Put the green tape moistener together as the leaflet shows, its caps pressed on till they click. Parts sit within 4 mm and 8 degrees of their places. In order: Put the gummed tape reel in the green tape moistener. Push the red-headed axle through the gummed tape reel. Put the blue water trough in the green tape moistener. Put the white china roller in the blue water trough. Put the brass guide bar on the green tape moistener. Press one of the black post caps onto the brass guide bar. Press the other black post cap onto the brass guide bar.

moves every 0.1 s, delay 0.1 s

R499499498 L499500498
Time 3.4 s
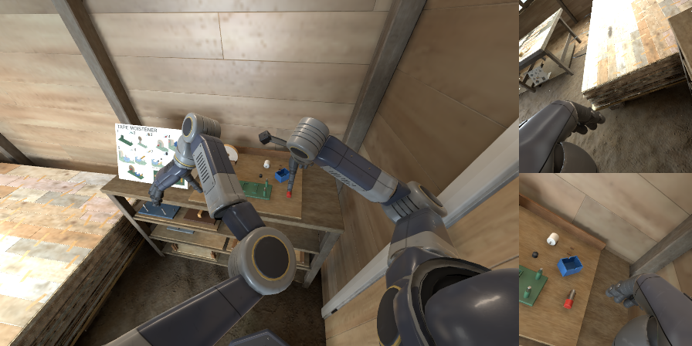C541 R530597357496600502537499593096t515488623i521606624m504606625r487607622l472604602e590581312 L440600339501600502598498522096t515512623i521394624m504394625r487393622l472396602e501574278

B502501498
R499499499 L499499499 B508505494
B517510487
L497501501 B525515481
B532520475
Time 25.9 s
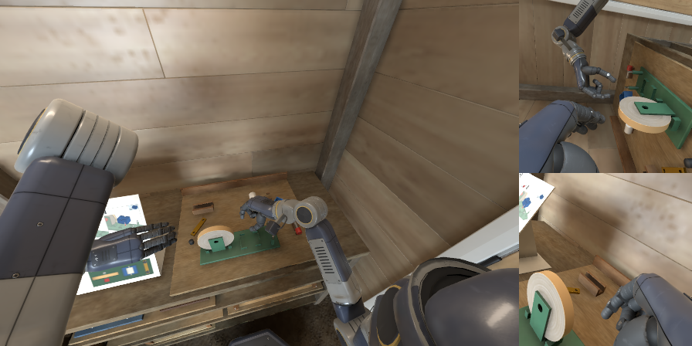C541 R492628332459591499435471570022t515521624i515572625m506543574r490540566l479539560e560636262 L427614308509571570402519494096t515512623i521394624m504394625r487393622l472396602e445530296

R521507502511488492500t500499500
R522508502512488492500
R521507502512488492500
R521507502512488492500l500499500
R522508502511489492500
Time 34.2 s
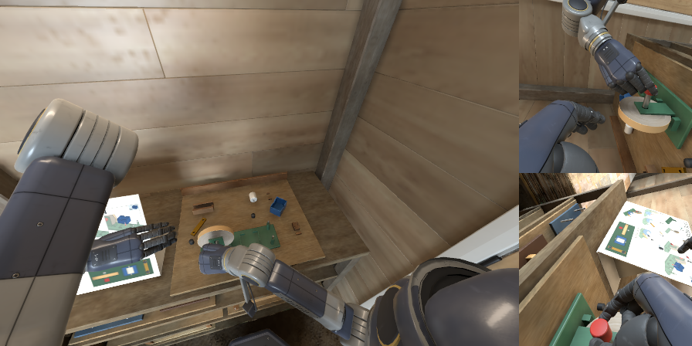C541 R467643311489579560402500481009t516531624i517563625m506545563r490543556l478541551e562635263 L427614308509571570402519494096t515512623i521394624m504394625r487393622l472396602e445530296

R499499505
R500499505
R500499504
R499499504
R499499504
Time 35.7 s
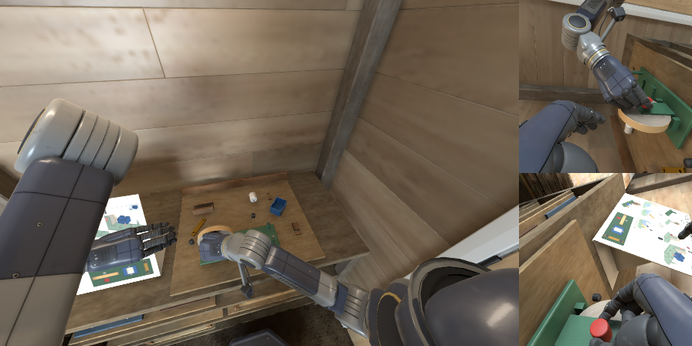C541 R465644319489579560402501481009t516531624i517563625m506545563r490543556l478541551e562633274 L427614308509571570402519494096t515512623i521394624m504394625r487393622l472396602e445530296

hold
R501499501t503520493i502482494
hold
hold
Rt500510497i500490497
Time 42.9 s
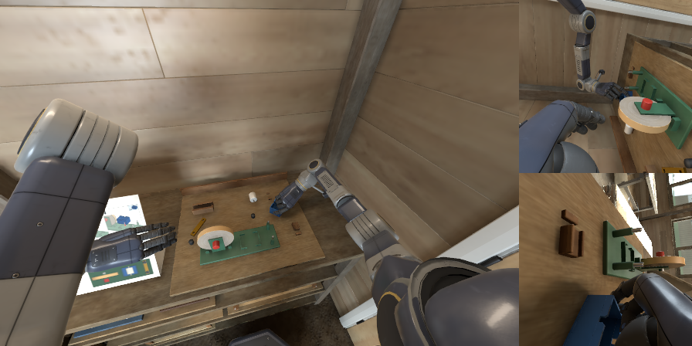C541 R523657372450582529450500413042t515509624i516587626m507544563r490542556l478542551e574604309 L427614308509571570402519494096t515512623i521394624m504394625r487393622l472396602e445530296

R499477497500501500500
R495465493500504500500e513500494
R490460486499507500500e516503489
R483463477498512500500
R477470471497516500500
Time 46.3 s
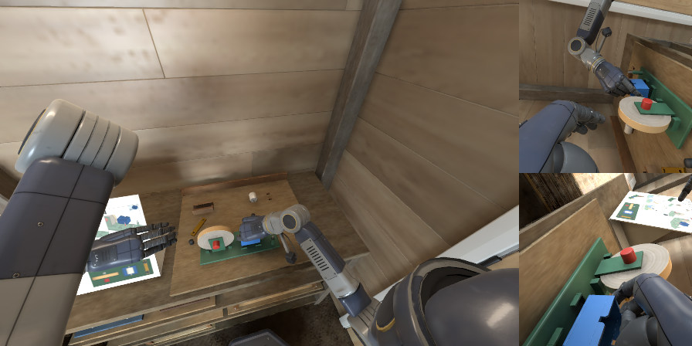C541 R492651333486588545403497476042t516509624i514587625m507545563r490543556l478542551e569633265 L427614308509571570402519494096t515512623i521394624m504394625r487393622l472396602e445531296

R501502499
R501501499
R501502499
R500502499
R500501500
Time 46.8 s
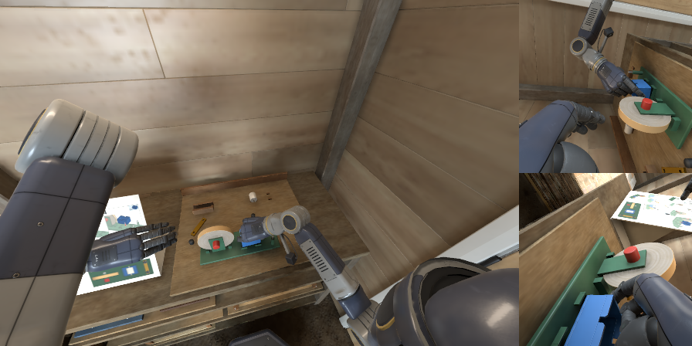C541 R493652333486588545403497476042t514509624i516587626m507545563r490543556l478542551e568634264 L427614308509571570402519494096t515512623i521394624m504394625r487393622l472396602e445531296

R500502500502500499500
R500504498505500498500
R500505497507500499500e491505483
R501506496508500499500t503529496e486505476
R501505495507500499500e484504476
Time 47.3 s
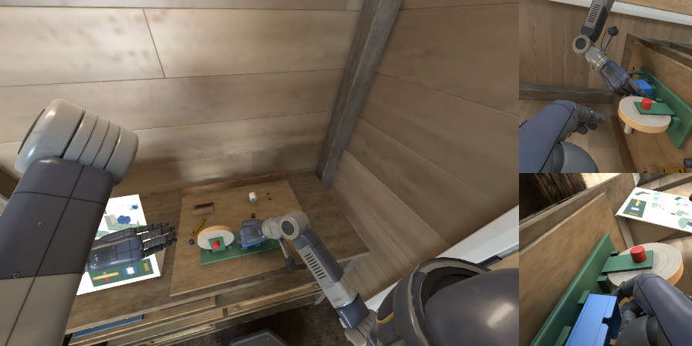C541 R492654333487585552403500476042t514509624i515587625m507545563r490543556l478542551e566635259 L427614308509571570402519494096t515512623i521394624m504394625r487393622l472396602e445530296

R500499499498500500500e506499508
hold
R500500501
hold
hold
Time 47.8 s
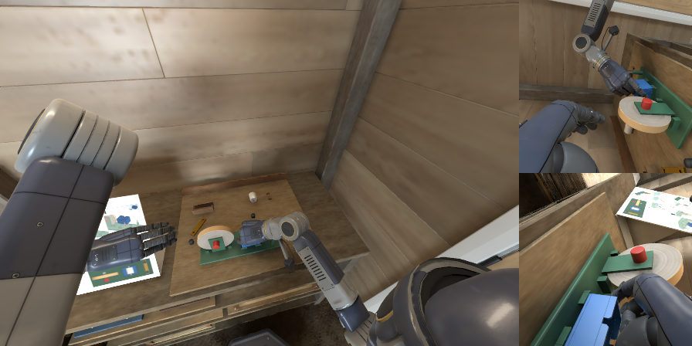C541 R492653333487585551403500476042t515508624i516587625m507545563r490543556l478542551e565635258 L427614308509571570402519494096t515512623i521394624m504394625r487393622l472396602e445530296

hold
R501496499497499500500
R501492500495499500500
R501490500495500501500
R500490499496500501500
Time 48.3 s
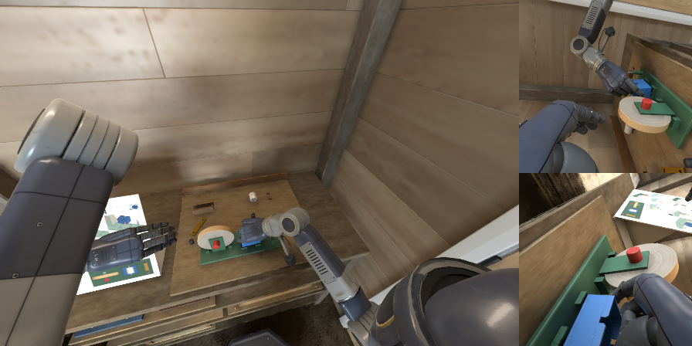C541 R492651333487587547403499476042t515508624i516587626m507545563r490543556l478542551e568634263 L427614308509571570402519494096t515512623i521394624m504394625r487393622l472396602e445530296

R499492499498499501500
Rt503530495
hold
R501500499
hold
R501500498502502502500
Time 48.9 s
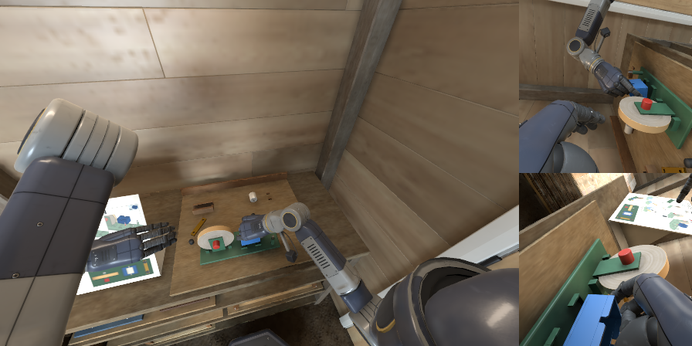C541 R492649333486588544403497475042t515509624i516587626m507545563r490543556l478542551e570633267 L427614308509571570402519494096t515512623i521394624m504394625r487393622l472396602e445530296

R500500498503504504500
R500501498502503503500
R500504499
R500505499
R501504499
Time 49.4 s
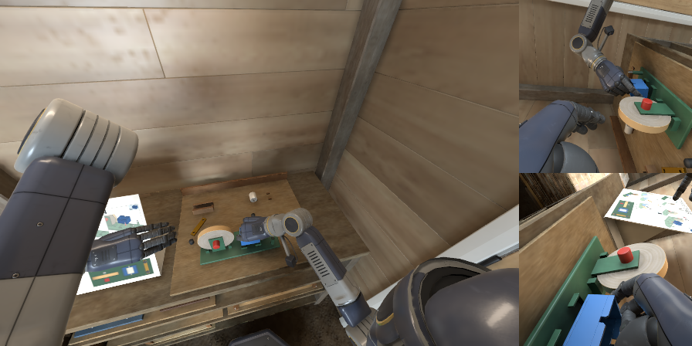C541 R492650333484587547402494479042t516509624i516587626m507545563r490543556l478542551e566635260 L427614308509571570402519494096t515512623i521394624m504394625r487393622l472396602e445530296

R502502500
R502501500
R501501499
R500502499
R500501500501500499500
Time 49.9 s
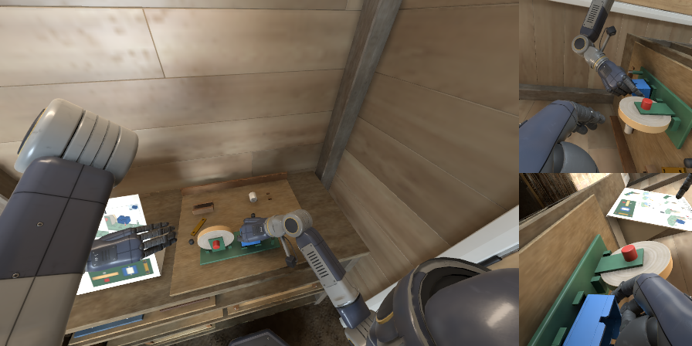C541 R493652333484587547402494479042t516509624i516587626m507545563r490543556l478542551e565635259 L427614308509571570402519494096t515512623i521394624m504394625r487393622l472396602e445530296

R500501500
R500504498503500499500
R500505497506500499500t504530495i501469495
R500504496507500499500e455505465
R500503497507501499500e432501460
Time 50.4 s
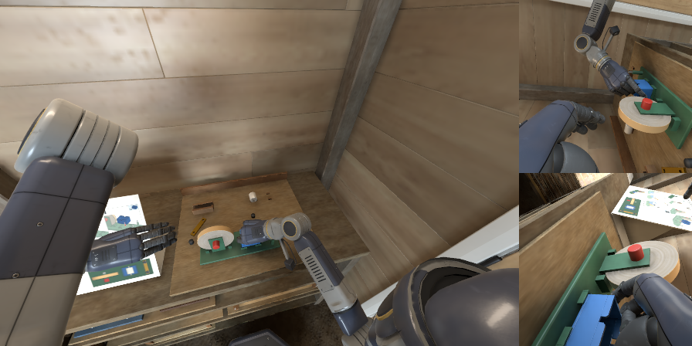C541 R492654333486584552402497478042t516509624i516587625m507545563r490543556l478542551e561636254 L427614308509571570402519494096t515512623i521394624m504394625r487393622l472396602e445530296

R500504497506501499500e435494466
R500503497e464494482
hold
R501501499500500500500t503531495i503471496
R501501499
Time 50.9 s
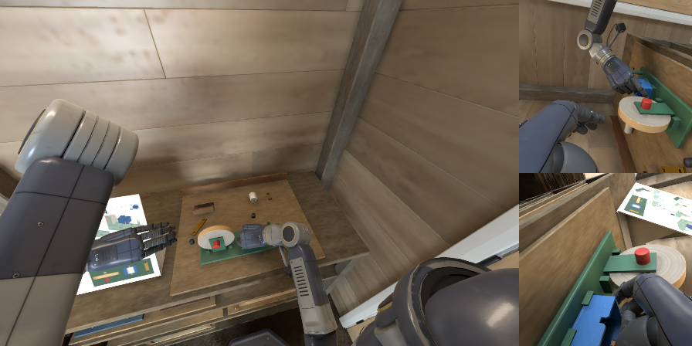C541 R493655333487580559402499478043t516508624i514586625m507545563r490543556l478542551e537635241 L428614308509571570402519494096t515512623i521394624m504394625r487393622l472396602e446531297

hold
Rt502522498i502479499
Rt501506500i500494500
Rt500499500i499501500
Rt500497500i499502500
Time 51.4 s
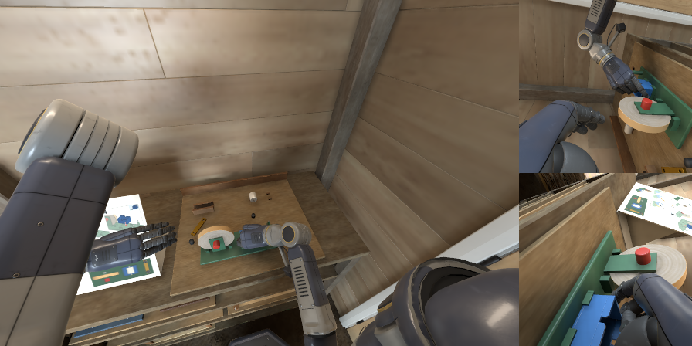C541 R492655333487580559402500478043t516508624i515587625m507545563r490543556l478542551e537635241 L427614308509571570402519494096t515512623i521394624m504394625r487393622l472396602e445531296

Rt501497500i500503500
Rt500495500i500503500m500500501
Rt500494500i501505500m500499505r500499502l500499501
Ri500503500m500498507r500498506l501498505
Rt499498500m500499507r500499505l500498504
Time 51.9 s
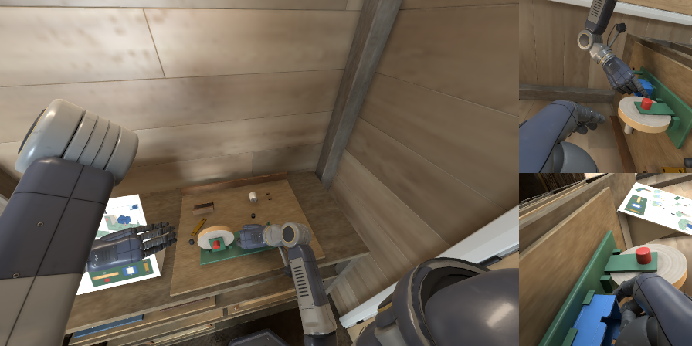C541 R492655333487580559402499479051t516502624i515592625m507544565r490543556l478541551e537635240 L427614308509571570402519494096t515512623i521394624m504394625r487393622l472396602e445530296

Rm500500506r500499503l501499506
Rr500498503
Rr500498504l501500504
Rm500500501r500499503l500500502
Rr500500502
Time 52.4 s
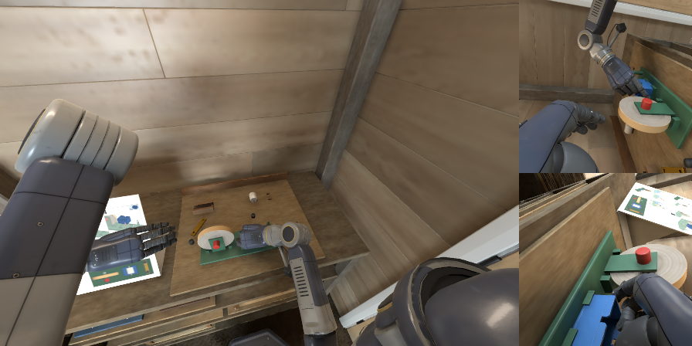C541 R492655333487580559402499479054t515500624i515594625m507543573r490539563l479539558e537635240 L427614308509571570402519494096t515512623i521394624m504394625r487393622l472396602e445530296

Rr500501501
R501497498r500501501
R502487495r500501501
R504478491
R509476491
R516478495
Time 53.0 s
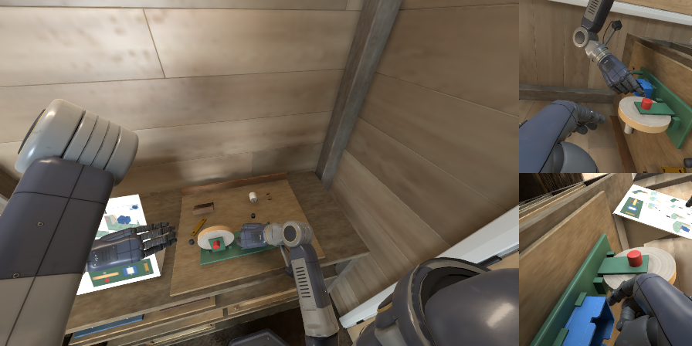C541 R493650331487580559402499479054t515500624i515594625m507543574r490540566l478539559e537635240 L427614308509571570402519494096t515512623i521394624m504394625r487393622l472396602e445530296

R530484502499502501500e510503510
R539490509497504503500t500505500i500495500
R532492513495508506500t500512500i500488500
R520493515493512508500t500512500i500488500
R510493516491514509500t500501500i500499500
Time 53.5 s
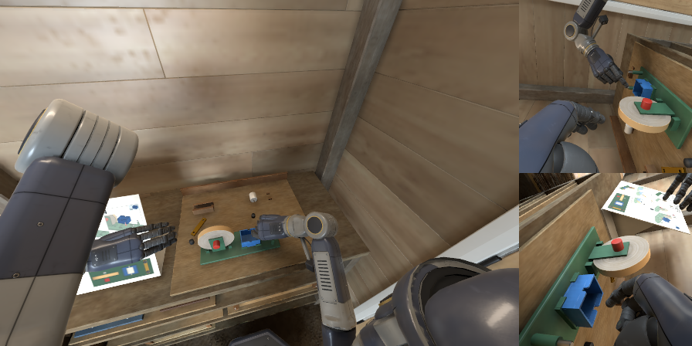C541 R508642334487582556401494485046t515504624i515588625m507543574r490540566l478539559e547637247 L427614308509571570402519494096t515512623i521394624m504394625r487393622l472396602e445530296

R506493516491514509500t501509500i501492500m500500499r500500499l501500499
R503493515492514509500t500503500i500496500m500500501r500500501l501500500
R501494515492514509500r500500501
R499494515492514509500t500504499i500494499m500500501r500500501
R498495516491514509500t500501500i500501500
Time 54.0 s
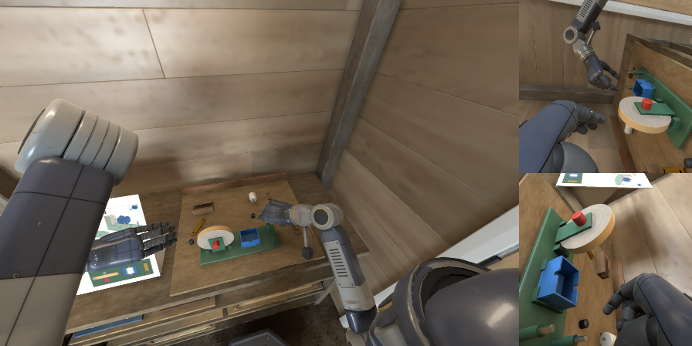C541 R511638342486588545404477514032t515514624i515579625m507543574r490540566l479539559e565635255 L427614308509571570402519494096t515512623i521394624m504394625r487393622l472396602e445530296

R498496517491514509500
R498497517490513509500t500498500
R497498518490513508500t500499500i500501500
R495499519490513508500
R494500519489513508500
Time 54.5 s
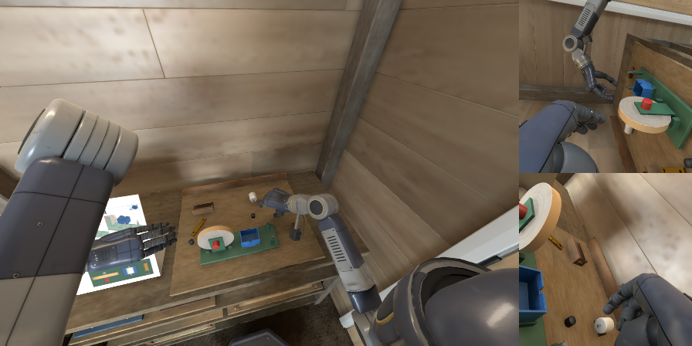C541 R509637352481593532416468544032t515515624i515579625m507543574r490540566l479539559e571633265 L427614308509571570402519494096t515512623i521394624m504394625r487393622l472396602e445530296

R494501519489512508500
R494501520489512508500
R493502521488512508500
R492503521488512508500
R492504521488511508500
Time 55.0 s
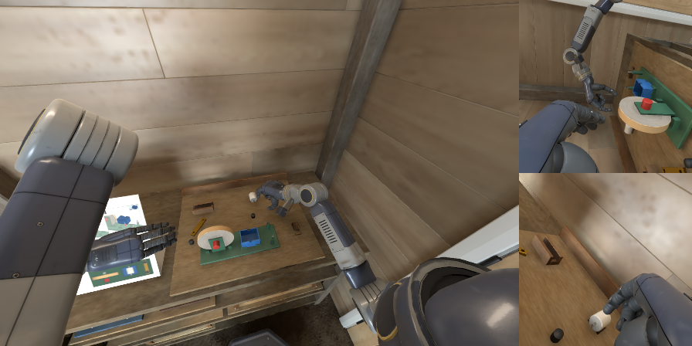C541 R505638363472595515434470569032t515514624i515579625m507543574r490540566l479539559e573629277 L427614308509571570402519494096t515512623i521394624m504394625r487393622l472396602e445530296

R492504521488511508500
R492504521488511508500
R491505521488511508500
R491506521487511507500
R491508521487511507500e494488521
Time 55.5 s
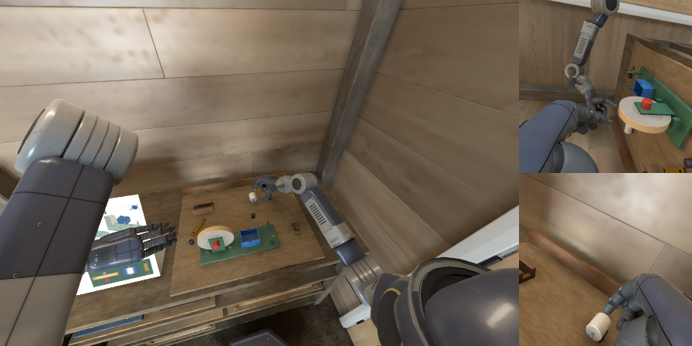C541 R500641375459591500455480587032t515514624i515579625m507543574r490540566l479539559e570624289 L427614308509571570402519494096t515512623i521394624m504394625r487393622l472396602e445530296

R491509521488511508500e493489519
R492511519489511507500
R493513517490509506500
R495515512494506504500
R498516506497504502500
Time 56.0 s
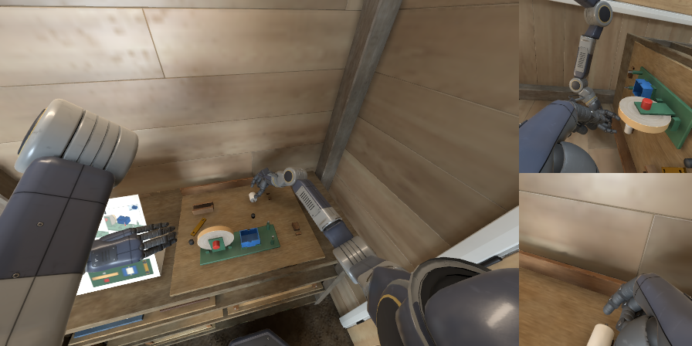C541 R495646386446583488474498597032t515514624i515579625m507543574r490540566l479539559e566619299 L427614308509571570402519494096t515512623i521394624m504394625r487393622l472396602e445530296

R500510501
hold
hold
R500499499
R500501499
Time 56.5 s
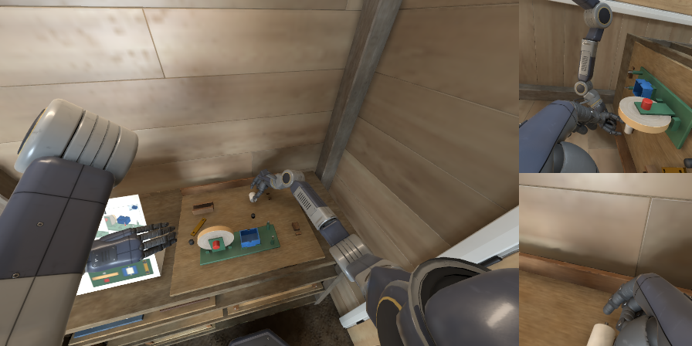C541 R494651388444582487478500598032t515514624i515579625m507543574r490540566l479539559e564619299 L427614308509571570402519494096t515512623i521394624m504394625r487393622l472396602e445530296

R500506499
R500510499
R501510499
R501507499
R500504499
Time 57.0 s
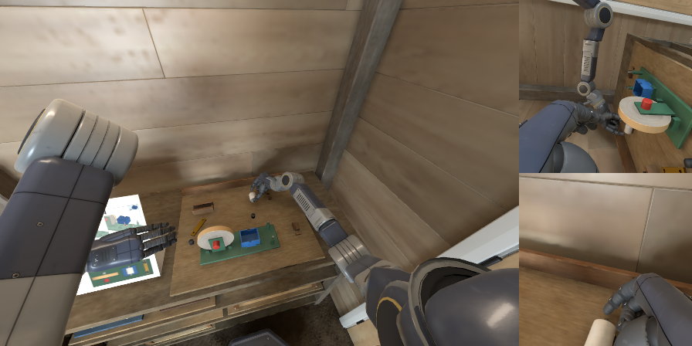C541 R494655388444582487478500597032t515514624i515579625m507543574r490540566l479539559e563619298 L427614308509571570402519494096t515512623i521394624m504394625r487393622l472396602e445530296

hold
hold
Rt500505500i500495500
Rt500512500i500488500
Rt500512500i500488500
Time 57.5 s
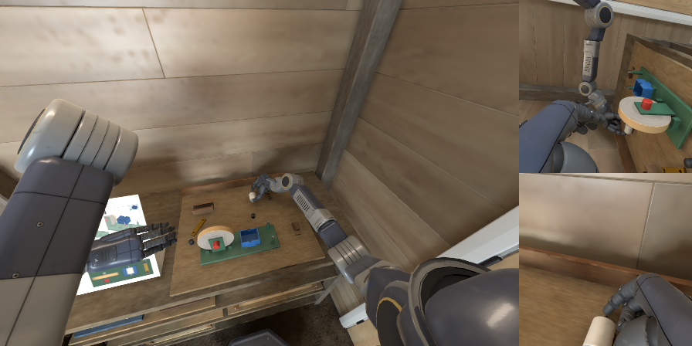C541 R494656388444582487478500598028t515517624i515577625m507543574r490540566l479539559e563620298 L427614308509571570402519494096t515512623i521394624m504394625r487393622l472396602e445530296

Rt500511500i500488500
Rt500502499i501495499r500500499
Rt501510497i502488496m500500497r500500497l500500498
Rt502518495i503481494
Rt502520495m500500497r500500497l500500497
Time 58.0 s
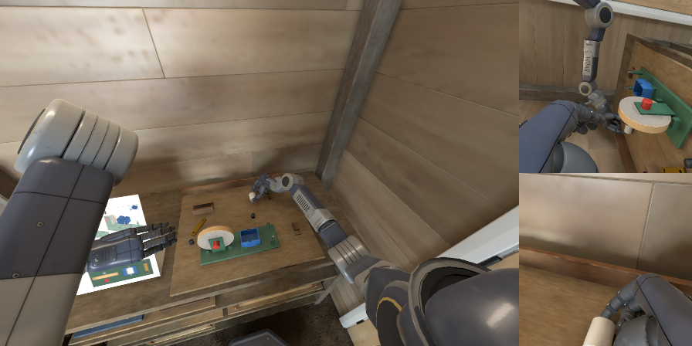C541 R494656388444582487478500598020t515521624i515569625m507543573r490540565l479539558e563620298 L427614308509571570402519494096t515512623i521394624m504394625r487393622l472396602e445530296

Rt502521495i503481495m500500497r500500497
Rt502521495m500500497r500500497l501501498
Rm500500497r500500497l501501498
Rm500500497r500500497l500501498
hold
Rm500500497r500501497l500500498
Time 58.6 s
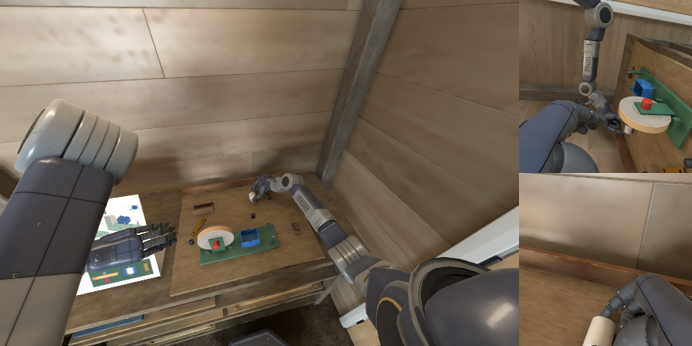C541 R494656388444582487478500598019t515522624i516569625m507543567r490540560l479541554e563620298 L427614308509571570402519494096t515512623i521394624m504394625r487393622l472396602e445530296

hold
R500498498m500500497l500501498
hold
Rm500501498r499501499
R500499499
hold
Rm500501500r500502499l500500499
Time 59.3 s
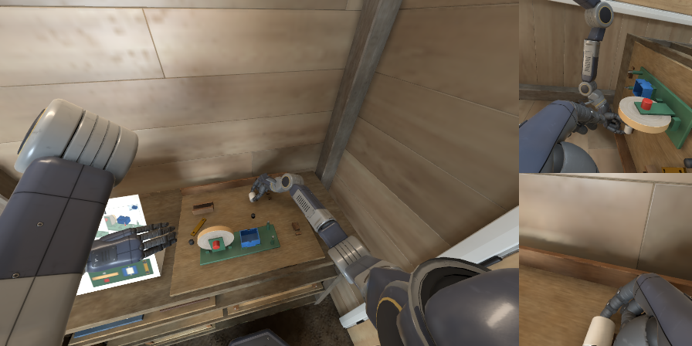C541 R494656388444582487478500598020t515522624i516569625m507544563r490542557l478542551e563620298 L427614308509571570402519494096t515512623i521394624m504394625r487393622l472396602e445530296

R500493498
R500484496
R500478485
R500478469
R499481456e509516473
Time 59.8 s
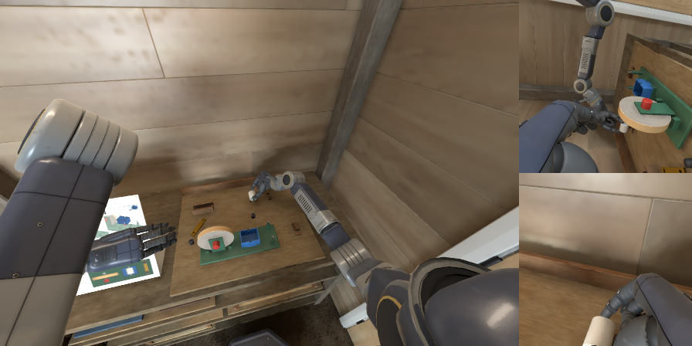C541 R494649383444582488478500598020t515522624i516570625m507545563r490543556l478542551e564620296 L428614307509571570402519494096t515512623i521394624m504394625r487393622l472396602e445530296

R498484450
R498487448
R498489447t504520495
R498491447
R498492447499499500500
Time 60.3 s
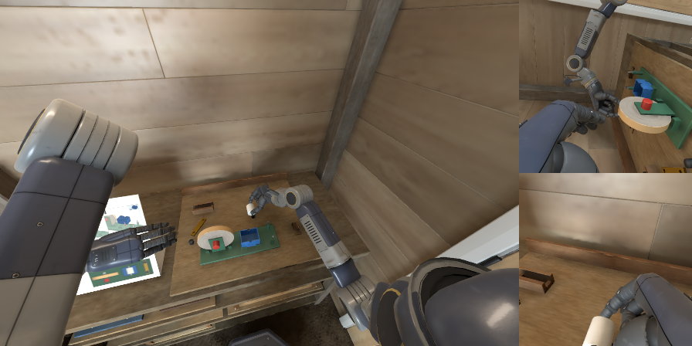C541 R493641356444582488478499598020t516522624i516569625m507545563r490543556l478542551e565631277 L427614308509571570402519494096t515512623i521394624m504394625r487393622l472396602e445530296

R499495450
R499500455
R498506468
R499513483
R500512493t501520495
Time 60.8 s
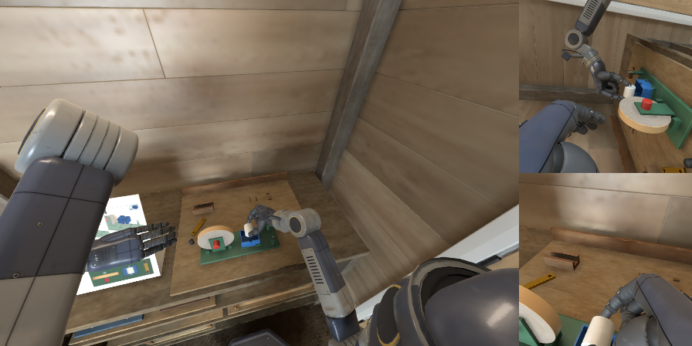C541 R493641335444582488478500598020t517522624i516569625m507545563r490543556l478542551e554637253 L427614308509571570402519494096t515512623i521394624m504394625r487393622l472396602e445530297

R500506498
hold
hold
hold
R501500499
R502503499
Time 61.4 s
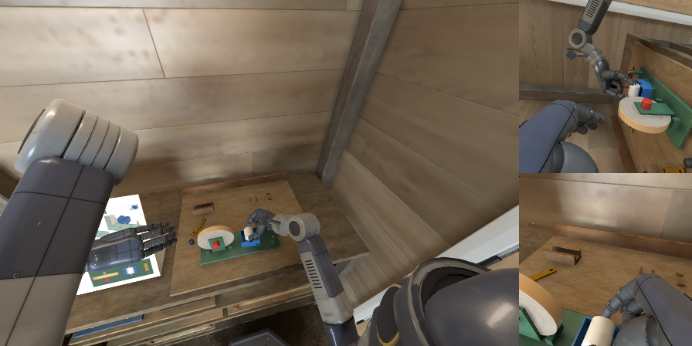C541 R493644334444582487478500597020t517522624i516569625m507545563r490543556l478542551e552637249 L427614308509571570402519494096t515512623i521394624m504394625r487393622l472396602e445530296

R502505499501499501500
R501505499
R501505499
R501505500
R501504500
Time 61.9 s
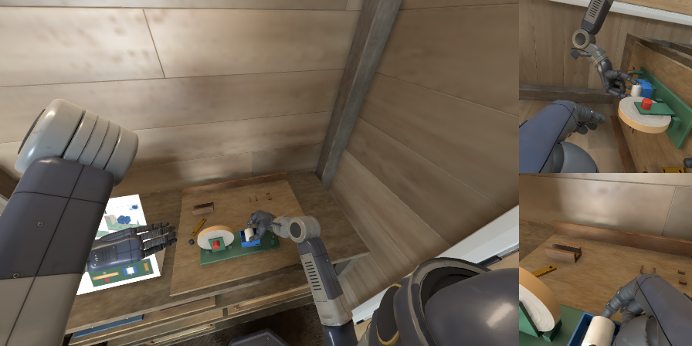C541 R493647334444582487477499597020t517522624i516569625m507545563r490543556l478542551e550637247 L427614308509571570402519494096t515512623i521394624m504394625r487393622l472396602e445530296

R500503499
R500503499
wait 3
R501500499t500512497i501488497
Rt500502500i500498500
Rt500499500i500501500
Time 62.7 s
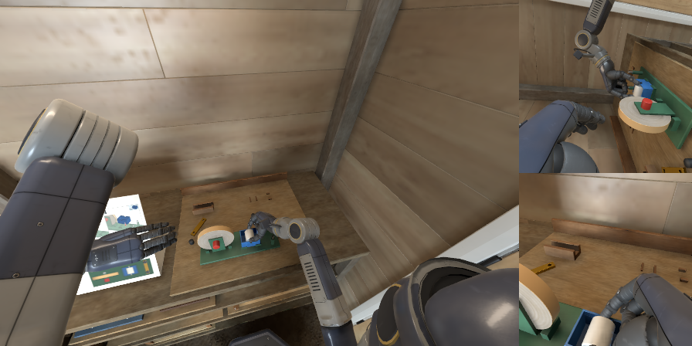C541 R493649334444582487477499597021t516522624i516570625m507545563r490543556l478542551e549637246 L427614308509571570402519494096t515512623i521394624m504394625r487393622l472396602e445530296

Rt500498500i500503500
Rt500497500i500503500
Rt500495500i500505500m500500502r500499501l500499501
Rm500499505r500500503
Rt499498500m500498507r500499504l500499504
Rm500499507r500498507
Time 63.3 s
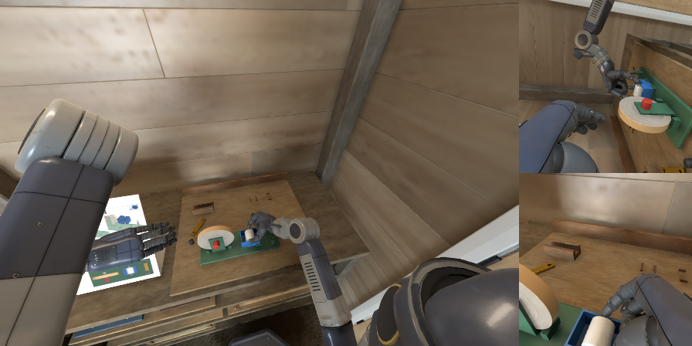C541 R493649334444582487477499597029t516516624i516576626m507545565r490543557l478541551e549637246 L427614308509571570402519494096t515512623i521394624m504394625r487393622l472396602e445530296

Rm500500506l501499506
R500498499i499501500r500500503
R500494499r500500502l501499504
R500491498r500500502
R500491498m499500501
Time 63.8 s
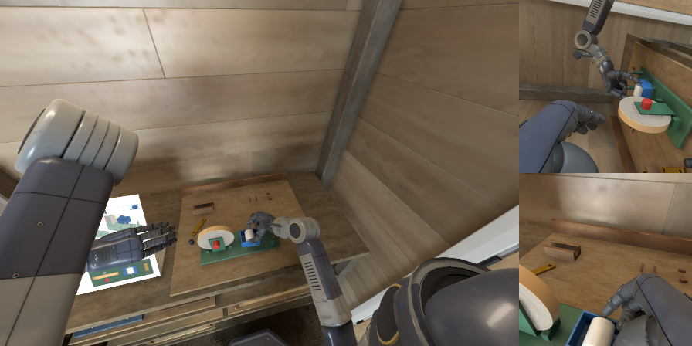C541 R493648334444582487477499597030t515516624i515577626m507544573r490541564l478539558e550637246 L427614308509571570402519494096t515512623i521394624m504394625r487393622l472396602e445530296

R500493499r500499501
Rm500500501r500499501
hold
R501499499
hold
Ri500501500
Rt500495501i500506501
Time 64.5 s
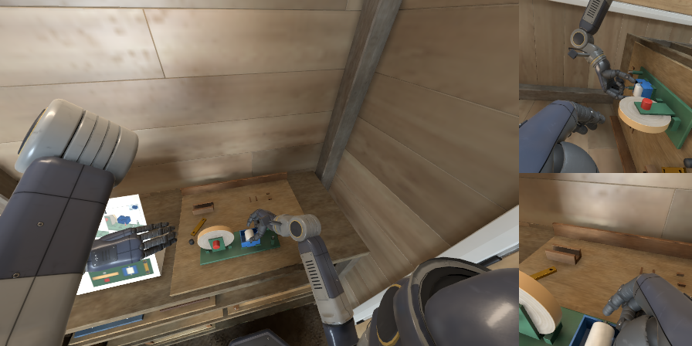C541 R493645334444582487477499597030t515516624i515577626m506544574r490540566l479539559e551637248 L427614308509571570402519494096t515512623i521394624m504394625r487393622l472396602e445530296

R500500499t499486501i500516501
Rt500477499i501522499
Rt500477498i501521497
hold
hold
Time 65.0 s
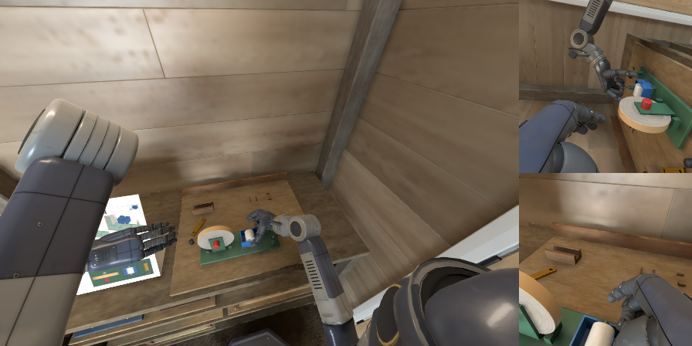C541 R493645334444582487477499597066t515492624i515602625m506544574r490540566l479539559e551637248 L427614308509571570402519494096t515512623i521394624m504394625r487393622l472396602e445530296

hold
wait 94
R500484499t500512502i500487502 L497499498500500501500
R497467500501499499500t500516500i499483498 L493499497499500503500
R490458502503495497500t500515498i500484496e533495553 L491499496499501504500
R482457504504492495500t500510494i500488487e535487570 L490500495499501504500
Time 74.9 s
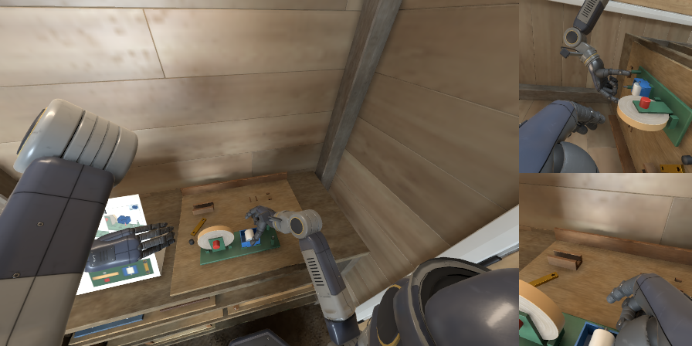C541 R493638334444582487476499597056t515497625i515593625m506544574r490540566l479539559e554637253 L426614307508571570402517494096t515512623i521394624m504394625r487393622l472396602e445530296

R476465507505489492500t500511487i501488485e524479572 L488500495498500505500
R470475508507487492500t501511485i501490488e509475565 L487500495498500506500
R468485507508486492500t501512488i501490494e500476553 L486499494498501506500
R468492506508486491500t501512494i501492499 L485499494498501506500
R469497507508486491500i501495500 L485499493498501506500
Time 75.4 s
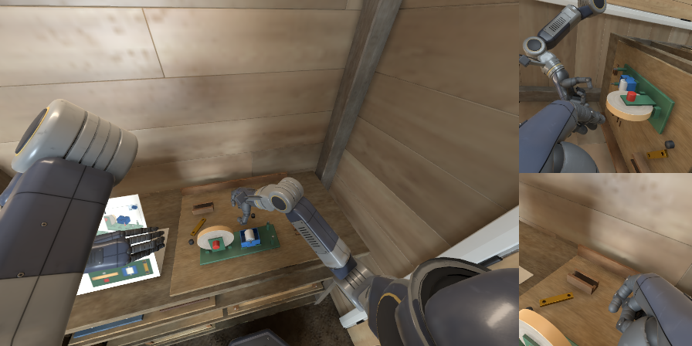C541 R479622338460591487455493589028t516516608i516574608m506544574r490540566l479539559e565626288 L419614305502574567400507495096t515512623i521394624m504394625r487393622l472396602e445530296

R469500507508486492500t500503499i500497500 L485500493498501506500
R470501507508486492500i500499500 L485500494498500506500
R470502507508486491500t500499500 L486499494498500506500
R470503507508486491500t500498500i500499500 L486499494498501506500
R470504507508486492500t500502500i500497499m500500499r500500499 L486499494498501506500
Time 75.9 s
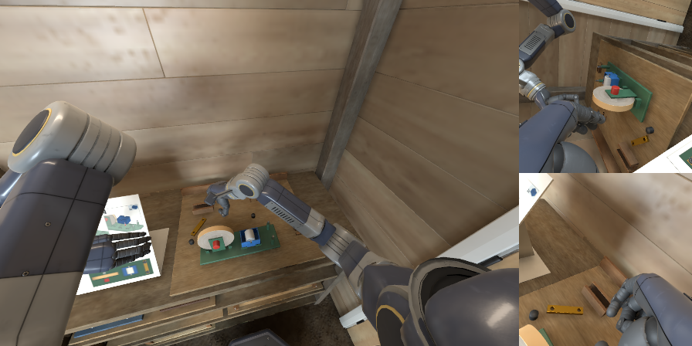C541 R462623343480598492432492572018t516523606i517569608m506544574r490540566l479539559e556614306 L410614302494576564400495496096t515512623i521394624m504394625r487393622l472396602e443531296

R470508506508487492500i500501500m499500500r500501500 L486500494498501506500
R470513506508487492500i500498500m500500499e476480513 L487500494499500505500
R470522507508486492500t501501500i500501500m500500501 L489499495499500505500
R471532507508487492500 L490499495498501505500
R477542504506490494500r500499500 L492500496498501504500
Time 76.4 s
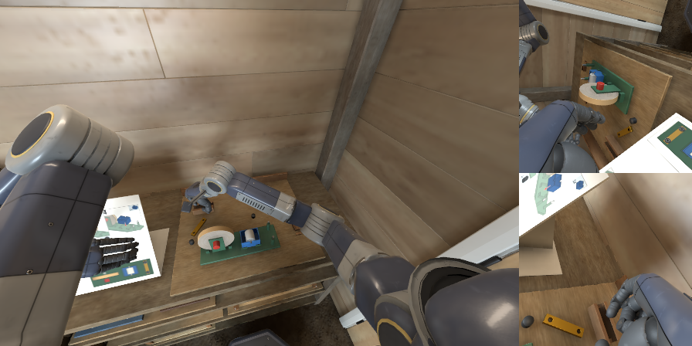C541 R446630347498600504414496551015t517525606i517567608m506544574r490541566l479539559e542603315 L402614299487577562401485498096t515512623i521394624m504394625r487393622l472396602e442532297

R484547503504493496500 L492500496499500503500
R491547502503495497500 L493499496499500503500
R496542500502497499500m500500499 L494499497499500503500
R500535499 L495499497500500503500
R502525500e499506496 L497499497500500502500
